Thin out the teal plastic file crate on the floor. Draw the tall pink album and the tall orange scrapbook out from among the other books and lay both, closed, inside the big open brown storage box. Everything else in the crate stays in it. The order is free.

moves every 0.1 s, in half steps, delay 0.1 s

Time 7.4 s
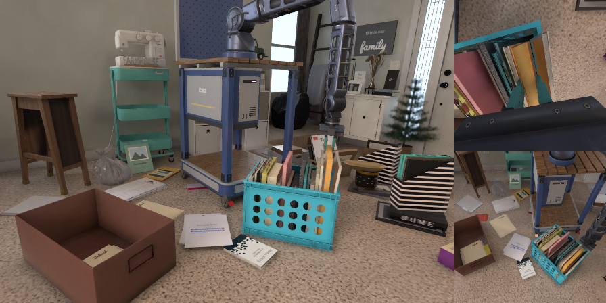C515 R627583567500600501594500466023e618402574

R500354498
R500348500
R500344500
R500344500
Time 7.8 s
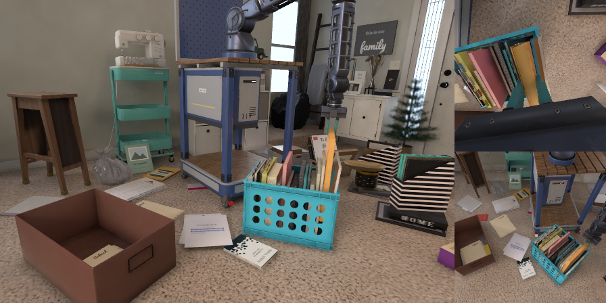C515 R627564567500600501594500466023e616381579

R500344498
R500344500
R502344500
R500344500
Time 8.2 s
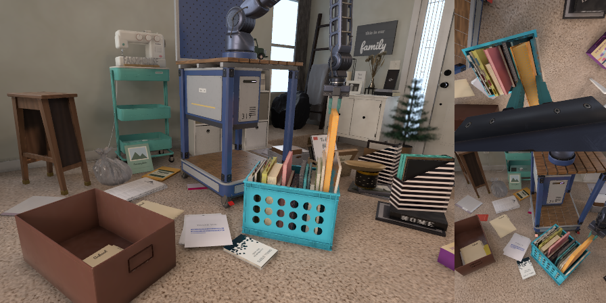C515 R627539567500600501594500466023e612358589

R502344500
R500344498
R500346500
R496346497
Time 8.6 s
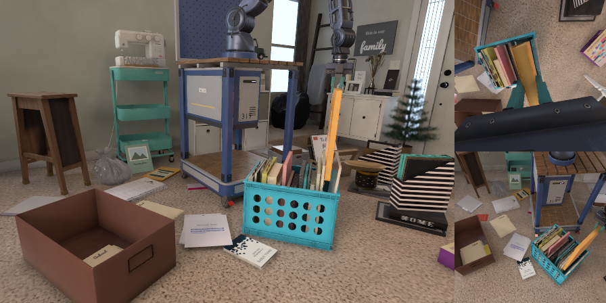C515 R627512567500600501594500466023e605338603

R485348490
R469356479
R439382461498502500500
R413412445
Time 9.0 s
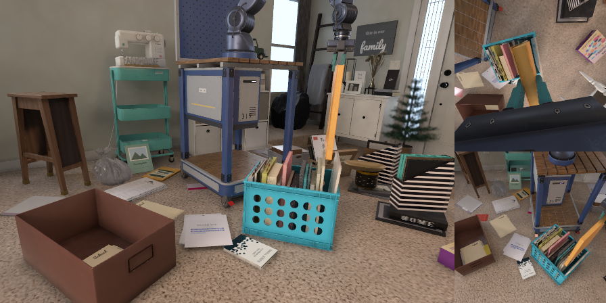C515 R624488565500600501594500466023e595321616

R388450432498504500500
R377480426498504500500
R371502423498506500500
R367512423498506500500
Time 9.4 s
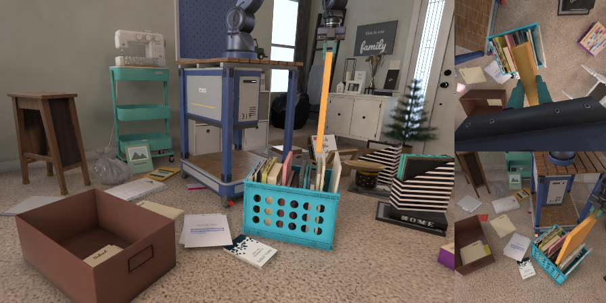C515 R608480555501600500593499464023e582314614

R367518423498506500500
R367520425
R367520425498506500500
R367520425
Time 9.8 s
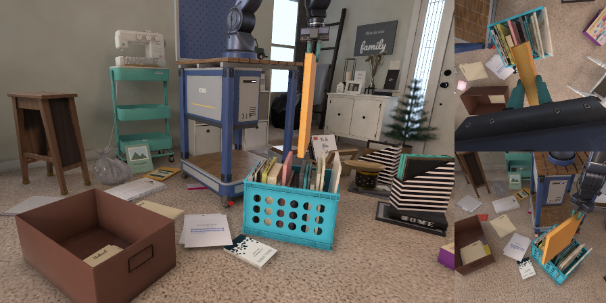C515 R587483543502600500592498462023e572314603

R367522427498506500500
R367524429
R365526428498506500500
R365526428
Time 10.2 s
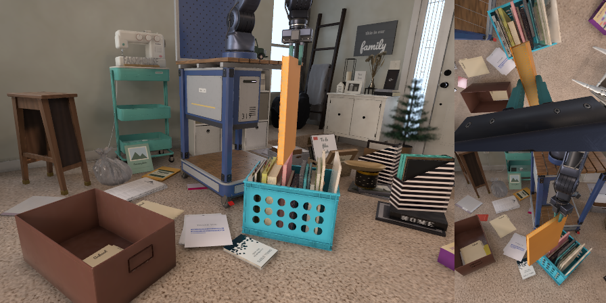C515 R566487531502600499591498459023e561317591

R364528430498506500500
R364528432
R364528432498506500500
R364530434
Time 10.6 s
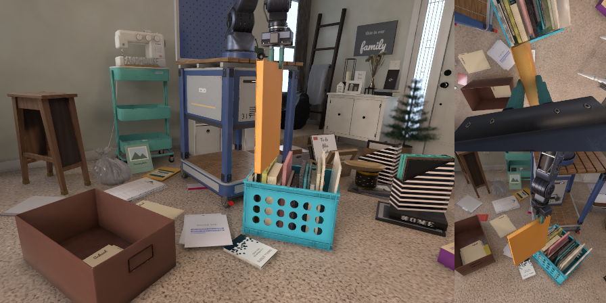C515 R545492520503600499590497457023e548321579

R364532434498506500500
R364532436498506500500
R364532436498506500500
R364534436
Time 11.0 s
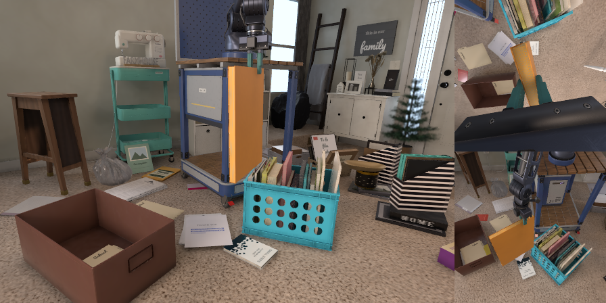C515 R523497509504600499589496454023e534327570

R363534438498504500500
R361536440498506500500
R361536440
R363538440498506500500
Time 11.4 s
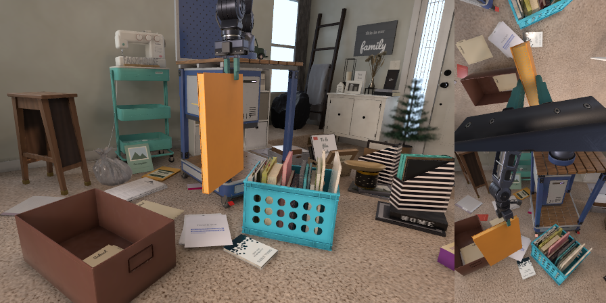C515 R502503499504600498588495452023e520335561

R363540442
R362540444498506500500
R362542444
R362542444496506501500
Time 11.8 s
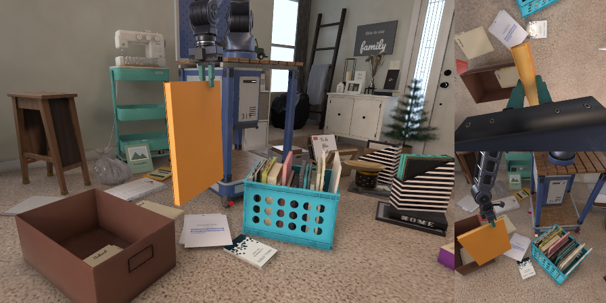C515 R480509490505600498586495450023e506344555

R362542446496506501500
R362544448
R364544449498506500500
R364546449
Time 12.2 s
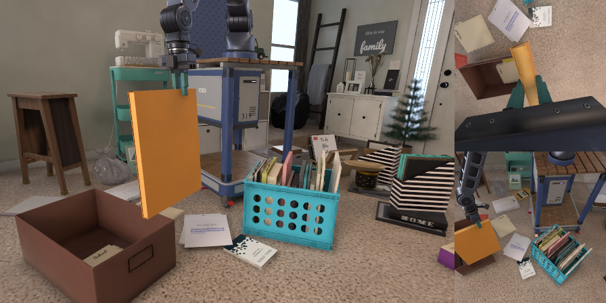C515 R461516483505600497585494448023e492356550

R366546451498506500500
R371544454
R388538462498504500500
R413528470
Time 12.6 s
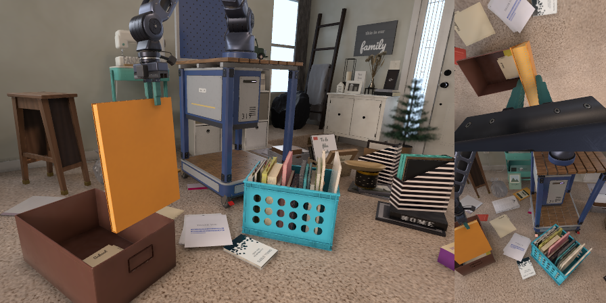C515 R437524474506600497583494445023e479370546

R446516480
R471508490498502502500
R490502497
hold
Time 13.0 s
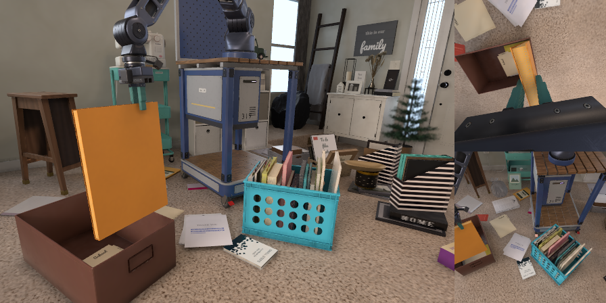C515 R429527471506600497583493444023e473378545

hold
R494520503496500497500
R484544510495500495500
R473580516493500493500
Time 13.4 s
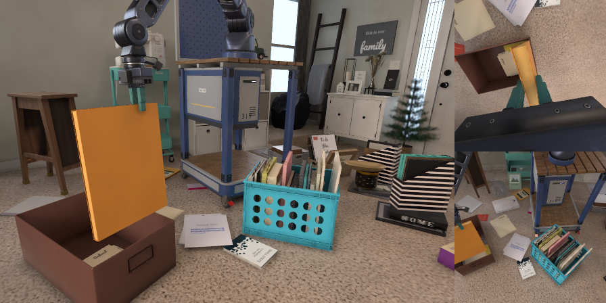C515 R428529471506600496583492444023e472378545

R467604522491500491500
R462624527491500489500
R458630528492500487500
R458634528492500487500
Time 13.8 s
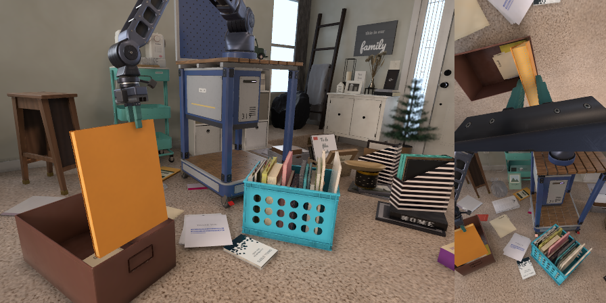C515 R423545474512599492582486445023e462389547

R458636528490500486500
R458636528490500488500
R455636530490502488500
R458634528491502489500
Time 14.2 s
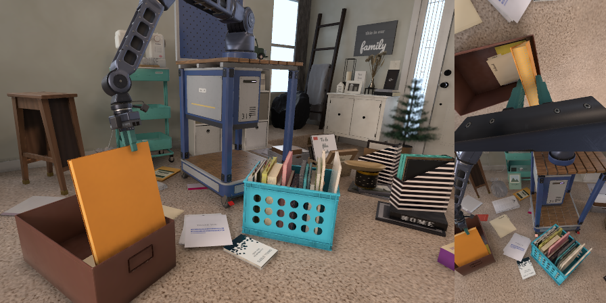C515 R416567478519597487581477446023e447408551

R462628525491500489500
R473612518493500491500
R482594514
R482574514495500495500
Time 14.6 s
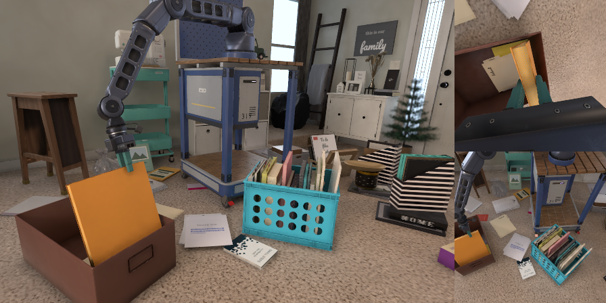C515 R411587482525595484579470447023e438429556

R473560518493500491500
R453548530488500484500
R438542542485502480500
R429538549483502477500
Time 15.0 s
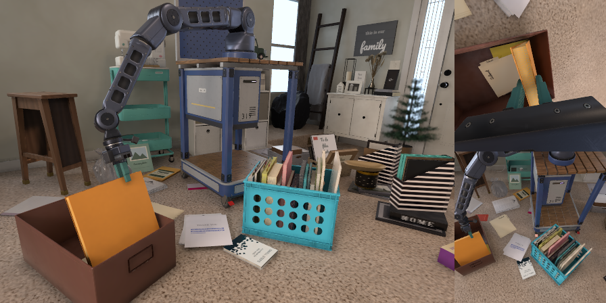C515 R406596485531593480577463449023e434443561

R435538545485502478530
R458528528488502482500
R484518512490502486540
R505508497493500489540
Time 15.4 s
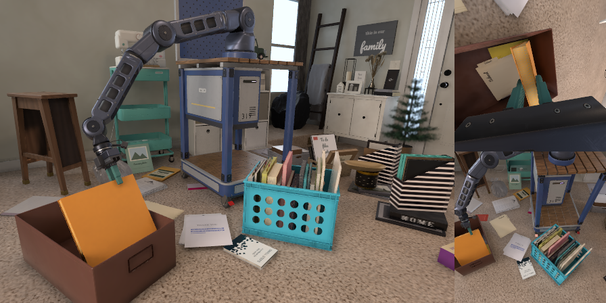C515 R397602491542586472572449452025e424457575

R513504492493500489540
R516504490493500489540
R514506490491502491540
R498518498490504499540
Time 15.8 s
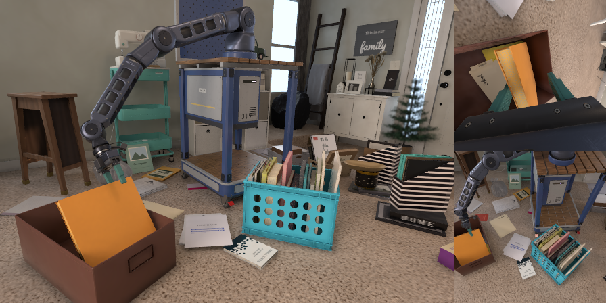C515 R399603490547583469568444454080e424463577

R479534509491508509519
R461552521489514519500
R448564527486518526500
R441572530484518530500
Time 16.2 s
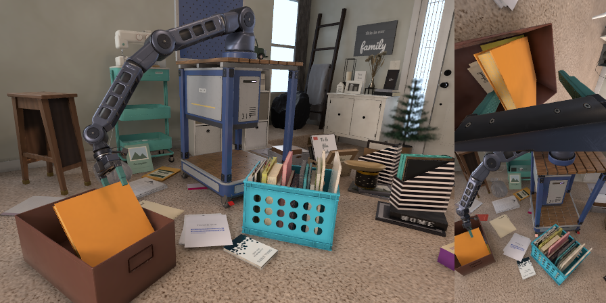C515 R395608492541583462569444454110e423466580

R439576530484518530500
R441580530483518532500
R445584529483518532500
R448586525483518534500
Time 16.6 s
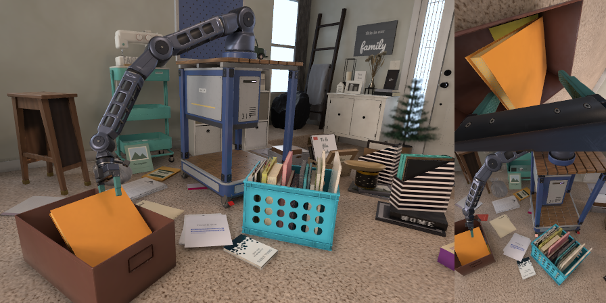C515 R386620496524584451573452452110e419472587

R450586523483516532500
R457580520486514530500
R465568517486512524500
R478546513492508517500
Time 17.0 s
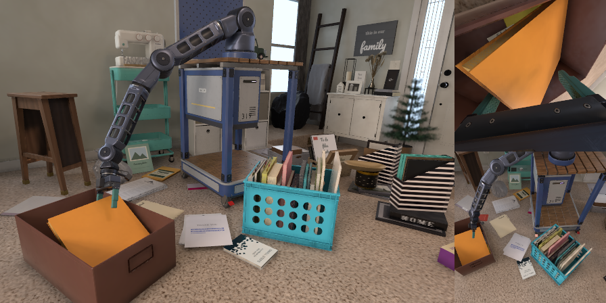C515 R379633500505582443576460449110e421486596

hold
hold
hold
R498500500
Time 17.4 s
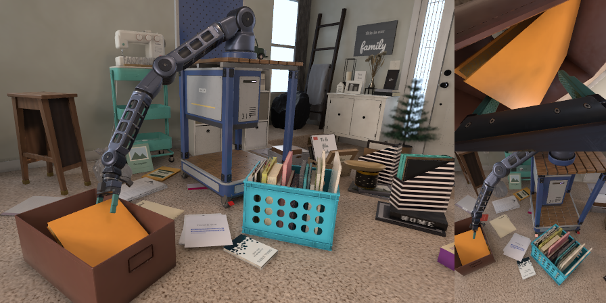C515 R377638501499581441577463448110e423493600

hold
hold
R489498507
R478498515
R467498522
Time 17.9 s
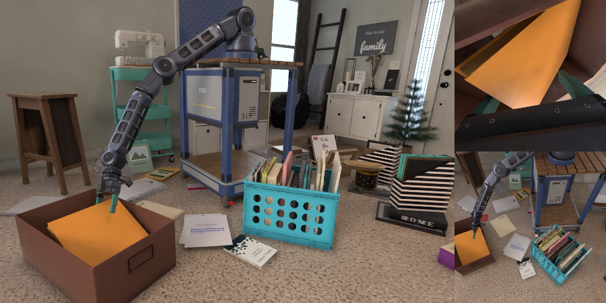C515 R376638501499580441577463448110e423494600

R464496525
R469484522
R477466517502500500460
R492438511512498502460
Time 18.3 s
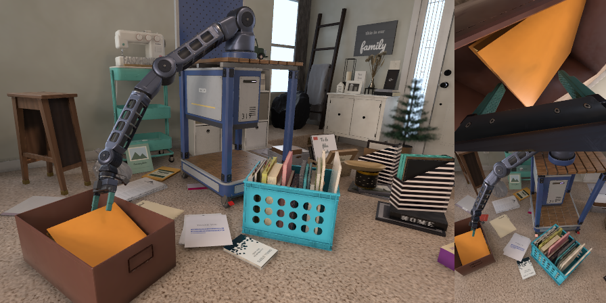C515 R371637505499580441577463448110e422494602

R507416511524496501460
R518408517536494501460
R521406521544494500460
R521408523548494501472
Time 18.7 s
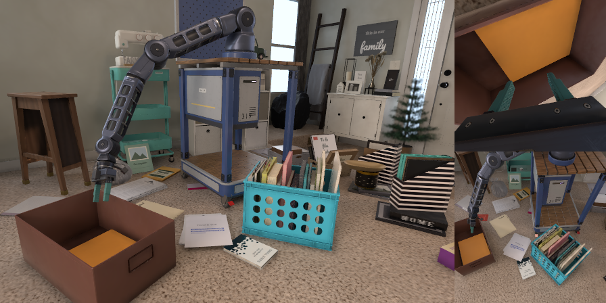C515 R372625506500587451579470446058e414475598

R521406523550494501500
R521402523552494503500
R525398522552492503500
R539392524548494503500
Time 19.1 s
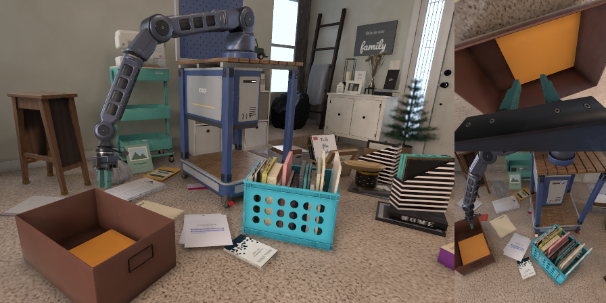C515 R376611510501597475581484443041e421450576

R557388526544494502500
R576390531534496503500e600374407
R593398531e587370427
R602406533512498500500e570370449
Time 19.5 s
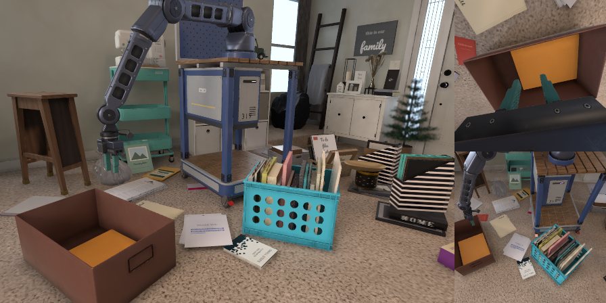C515 R385594514500600496583498444041e436431558

R610412534e557372468
R612414534504500499500e549376479
R613418532e547382484
R601428528e542398490
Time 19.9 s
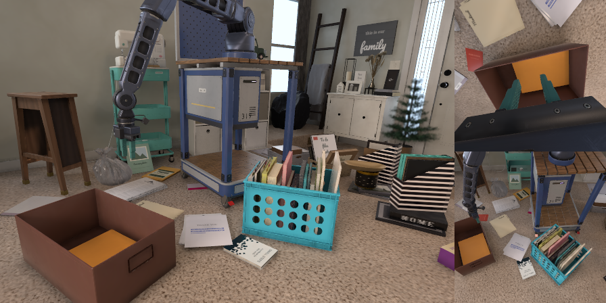C515 R399582519500600499583499444041e446411551

R583440524e535418493
R556460516e525448495
Re514472498
hold
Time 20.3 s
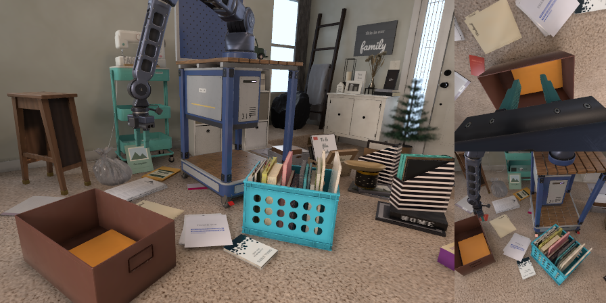C515 R414571523500600499583500444041e451396550

hold
hold
hold
hold
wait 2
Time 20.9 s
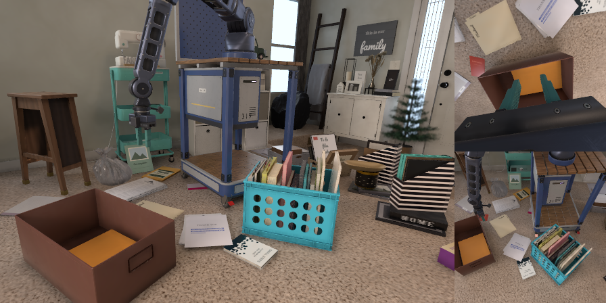C515 R415571523500600500583500444041e452395550

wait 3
R504500499
R510502497
R519502495
R531504492502500502500e520500489
R544506488
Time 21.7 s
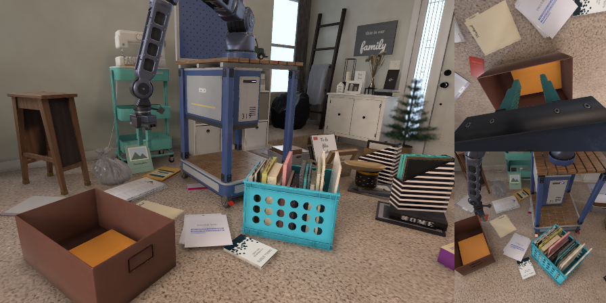C515 R416571523500600500583500444041e453395550

R557508486502498502500
R567510483502498502500
R579512481
R592514481504498503500e563504468
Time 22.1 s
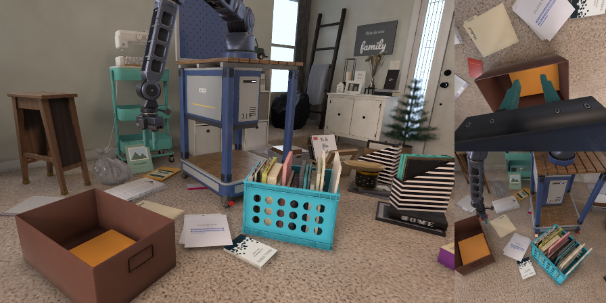C515 R424572521499600501583501445041e458395547

R603514482e571504468
R615514484504496503500e579504467
R623516485501496504500e588504464
R633516488501496504500e596504465
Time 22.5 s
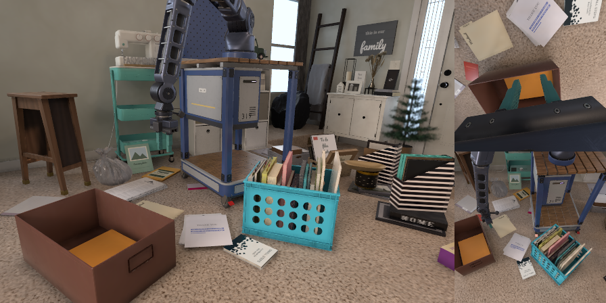C515 R437574518498600502584503445041e469396542

R641518491501496504500e604504466
R648516497501496504500
R655518504501494504500
R660516508
